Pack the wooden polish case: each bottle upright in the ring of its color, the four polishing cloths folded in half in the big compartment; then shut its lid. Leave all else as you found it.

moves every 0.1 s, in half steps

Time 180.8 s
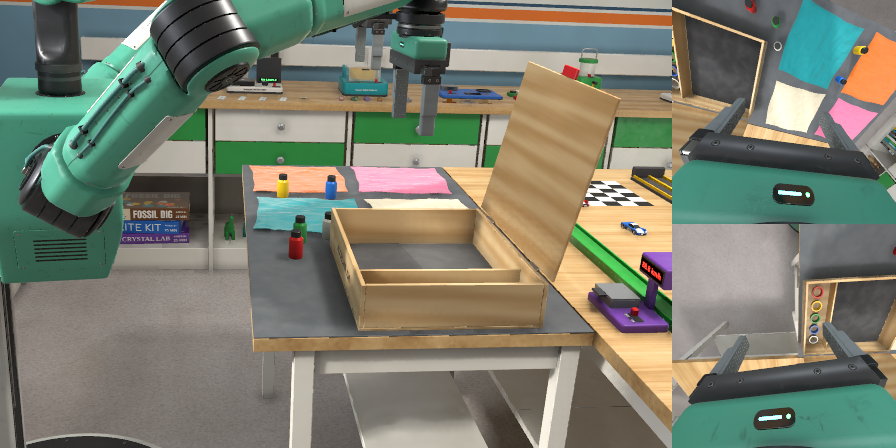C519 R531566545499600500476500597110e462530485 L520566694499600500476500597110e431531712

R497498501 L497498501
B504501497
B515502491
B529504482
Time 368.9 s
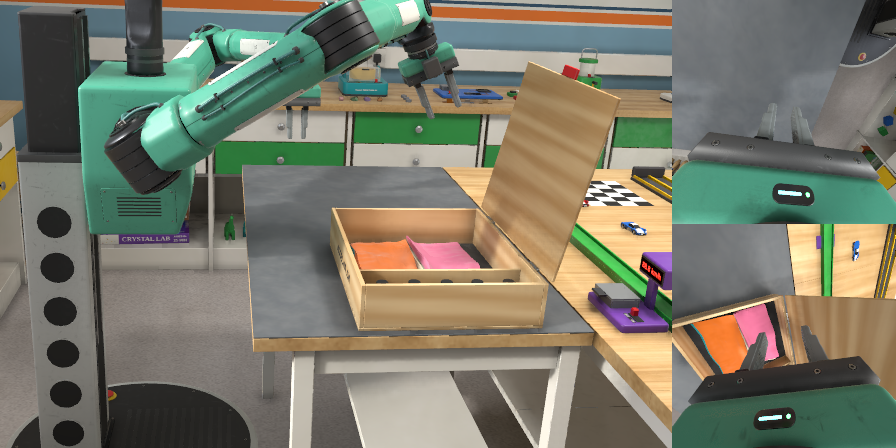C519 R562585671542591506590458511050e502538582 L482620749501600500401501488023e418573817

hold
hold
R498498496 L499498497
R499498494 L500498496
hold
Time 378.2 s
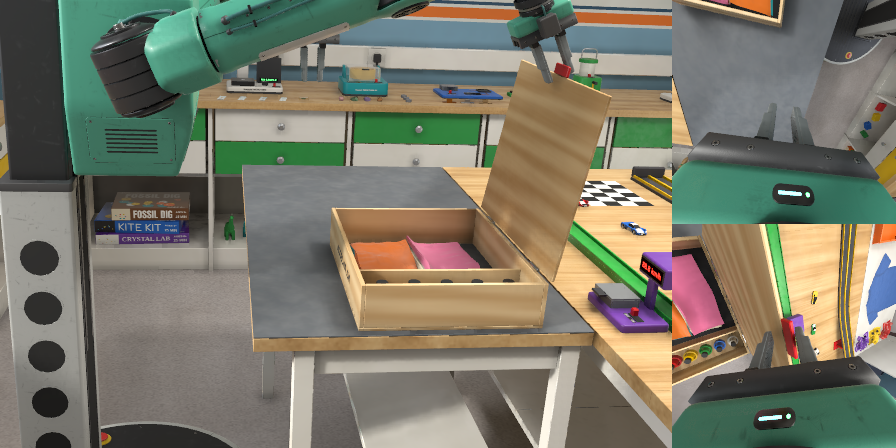C519 R607558628544589505589455511033e521513555 L490576702501600500401501488023e427529769

R486496496
R486496496501500498500
R487496494e496490495
Re497494501
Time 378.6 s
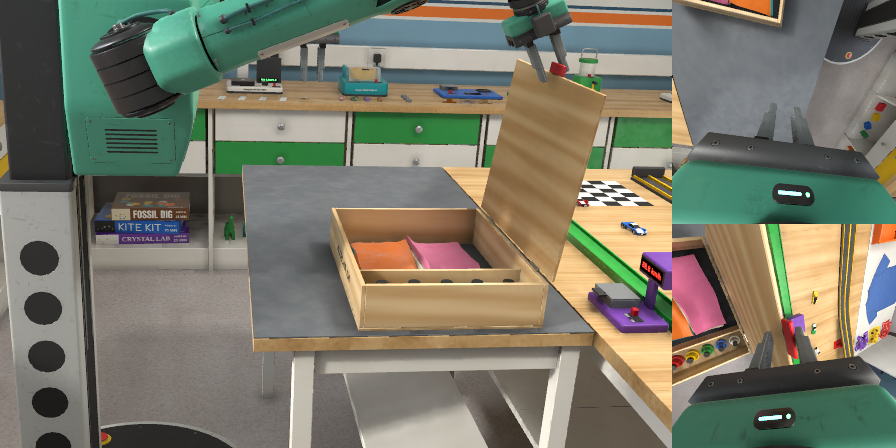C519 R605557628545589505588455511033e521511552 L491576702501600500401501488023e427529769

hold
hold
R489498498500498500497
R481498497501498498500
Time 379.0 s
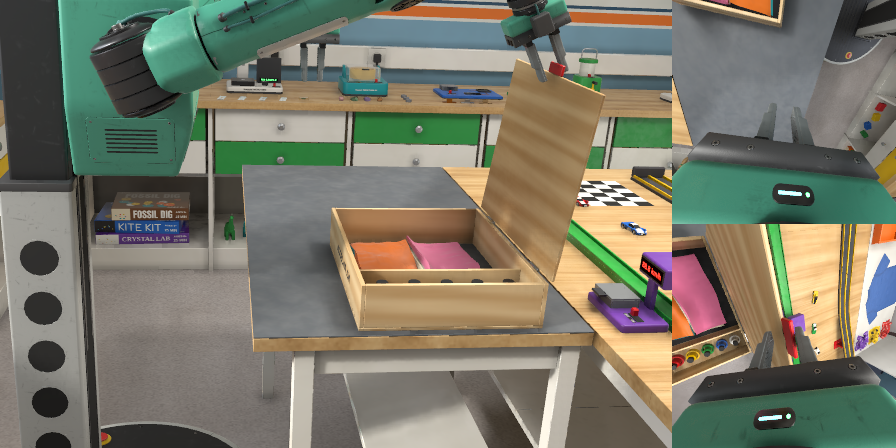C519 R604557628545589505588455511030e520510552 L491576702501600500401501488023e427529769

R472496496
R467494493501500498500
R460494492501500498500
R458496492501500498500
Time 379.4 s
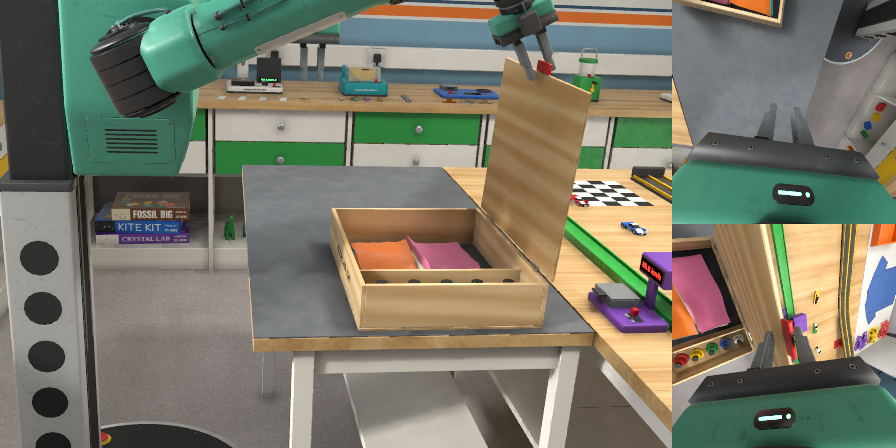C519 R597557627546588506588453511030e519507547 L490576702501600500401501488023e427529769

R456496491501500498497
R456498491499500497500
R453502492499500497500
R450502492502500497500
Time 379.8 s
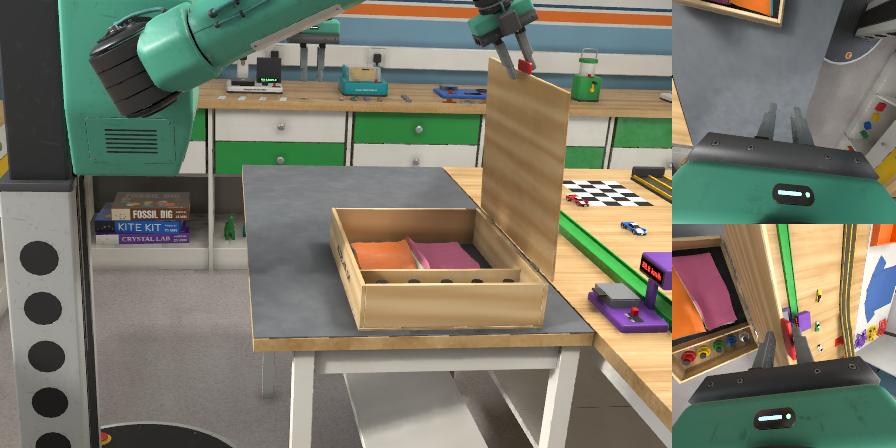C519 R588557626548587506587452511027e517504541 L490576702501600500401501488023e427529769

R444504491502498497500
R439506488500500496500
R432508488e484480476
R425514488500500496500e484480476
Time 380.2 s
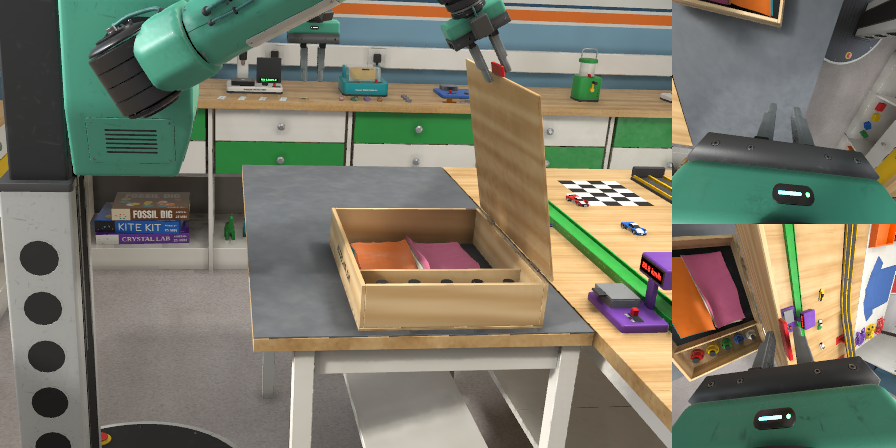C519 R576559624551586507585449511027e514500535 L490576702501600500401501488023e427529769

R424518490e486482477
R426522486500500496500
R428526487500500496500
R429530488500500496500
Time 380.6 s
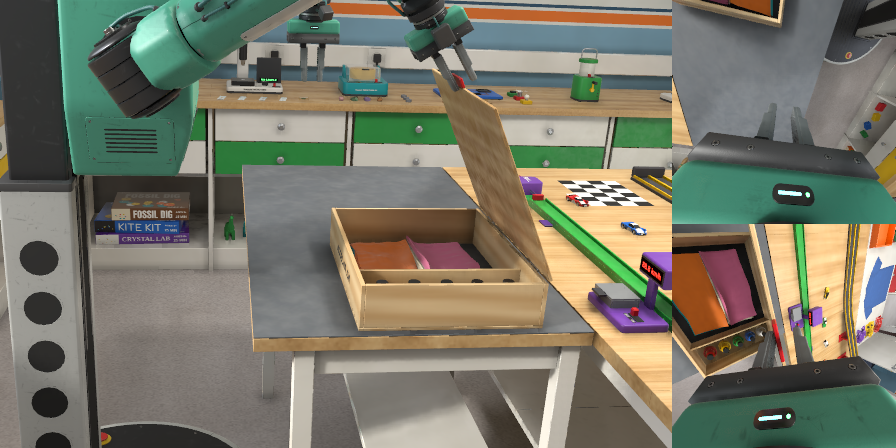C519 R561563622554584507583446511027e511496530 L490576702501600500401501488023e427529769

R431532490500500496500
R432534488500500496500
R434540489502500497500e498496503
R435544490502500497500
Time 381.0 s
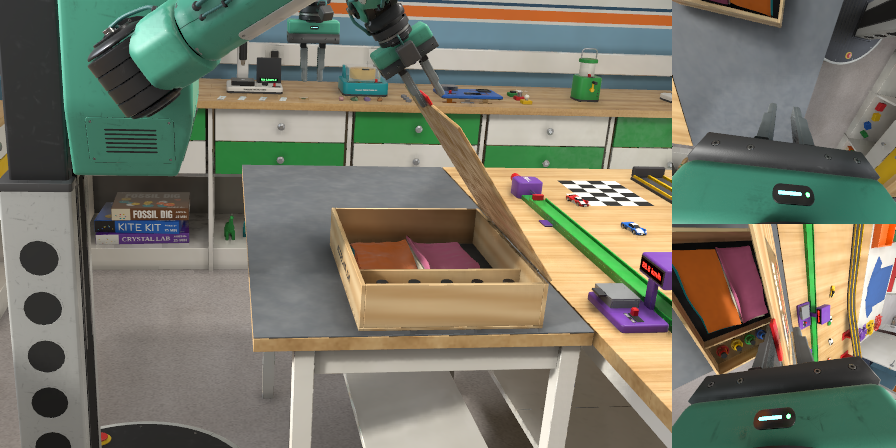C519 R547571621557582508581443510027e510495529 L490576702501600500401501488023e427528769

R438546489500500496500
R440550490500500496500
R444552491500500496500
R447554490
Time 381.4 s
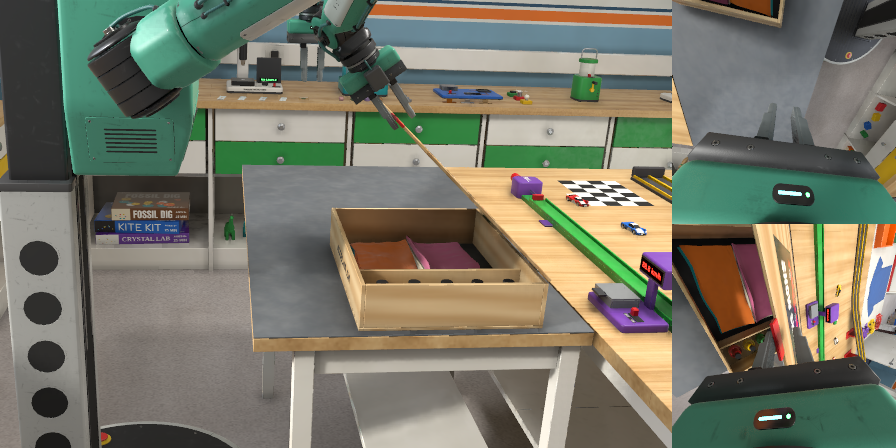C519 R534582619560580508579440510027e512496532 L490576702501600500401501488023e427528769

R449558491500500496500e516518534
R451560491500500496500e518522540
R455562493500500496500e521528542
R459562493500500496503e524536544
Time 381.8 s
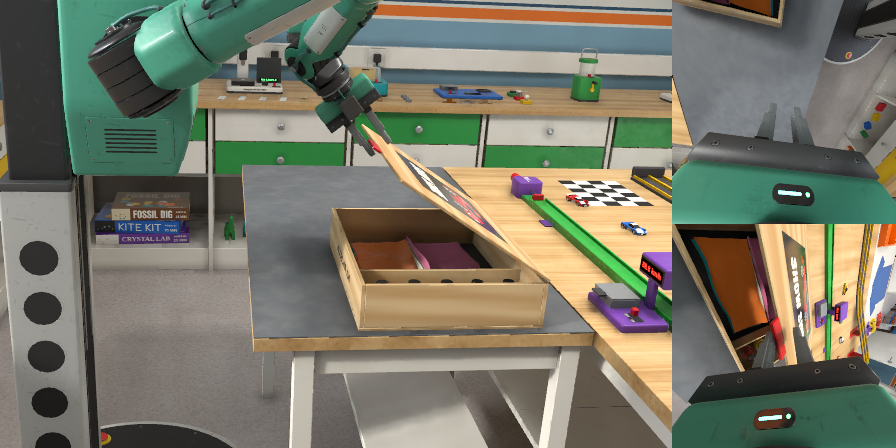C519 R524595618562578508577437510027e516501540 L490576702501600500401501488023e427529769

R462566493500500496500e525542547
R464566494500500496500e524548548
R468566494500500496500e524554548
R473564495500500496504e522554547
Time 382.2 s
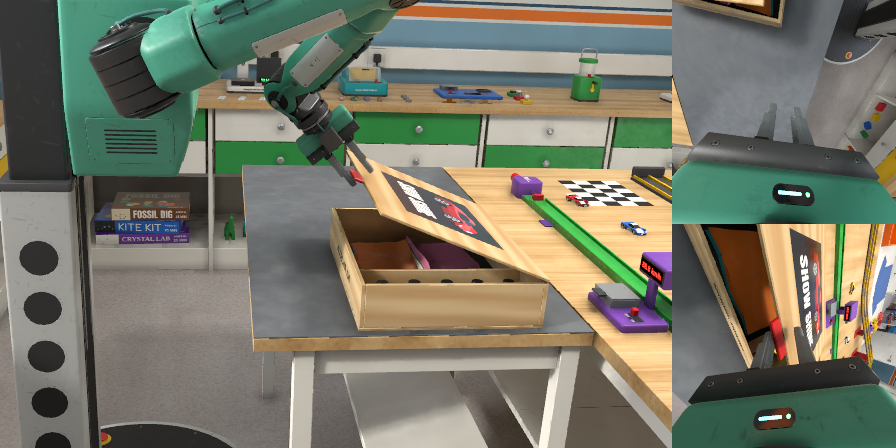C519 R517609617565576508575435510030e521511550 L490576702501600500401501488023e427529769

R480562494502500497500e518554540
R482560495502500497500
R484556495500500496500
R488552497499500497504
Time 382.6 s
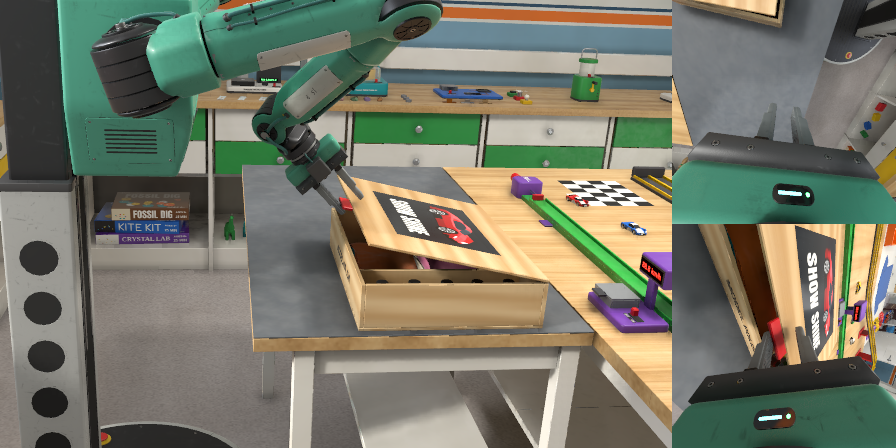C519 R513622616567574509573432510034e524522558 L490576702501600500401501488023e427529769

R492544497499500497500
R494534498
R495526497501500498500e502524515
R497520498e501514513
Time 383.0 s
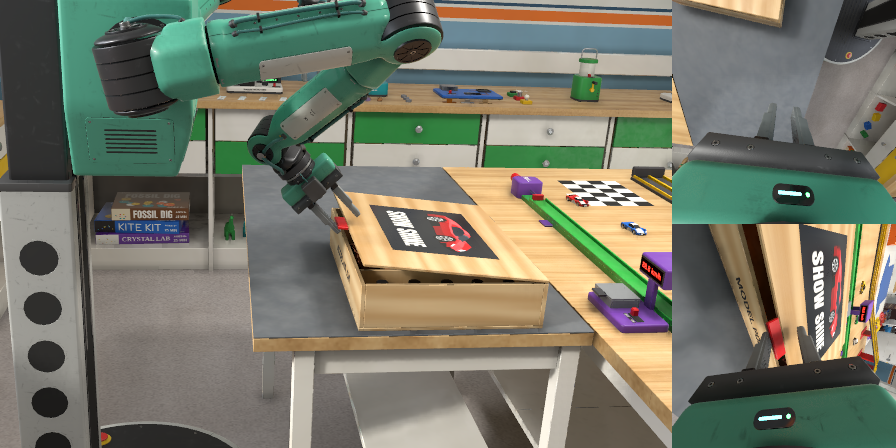C519 R512630616568573509572431510038e526530563 L490576702501600500401501488023e427529769

R497510498e500508507
hold
hold
hold
R499500497
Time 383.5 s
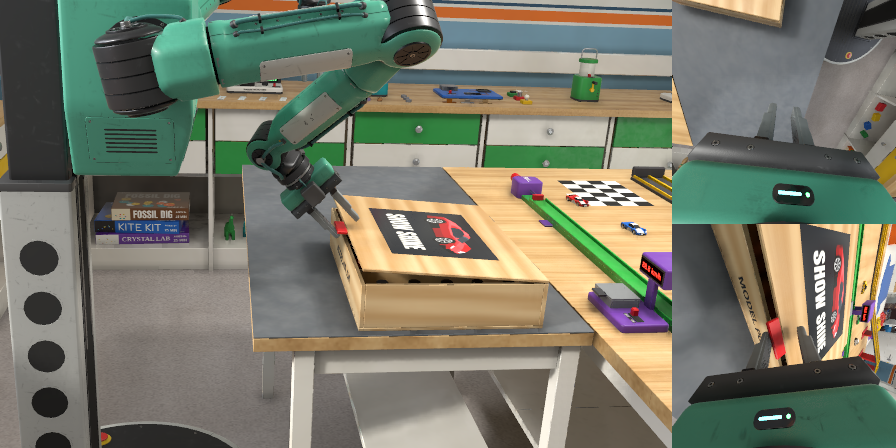C519 R512632616568573509572431510038e526531564 L490576702501600500401501488023e427528769

R499504497
R499508497
R499510497
R499510497
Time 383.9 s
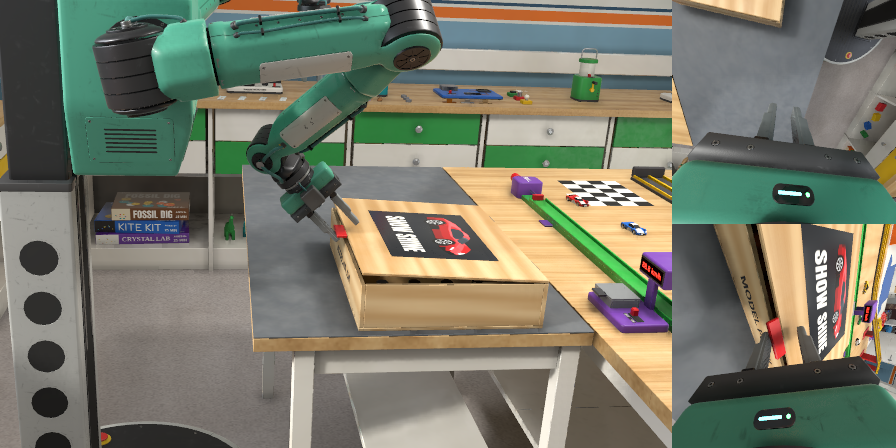C519 R512634616568573509572431510039e526533564 L490576702501600500401501488023e427528769

R501510498
R501510498
R501510498
R501510498
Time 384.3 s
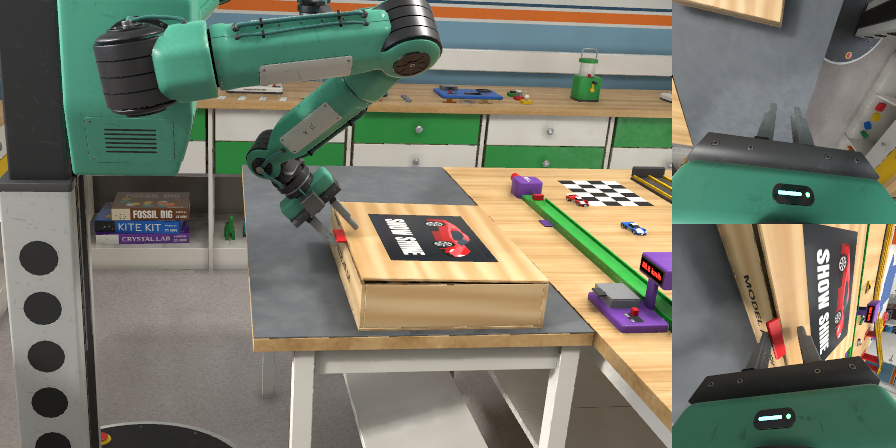C519 R512636616568573509572432510039e526535565 L490576702501600500401501488023e427528769

R501510498
R501508498
R501508498
R501508498
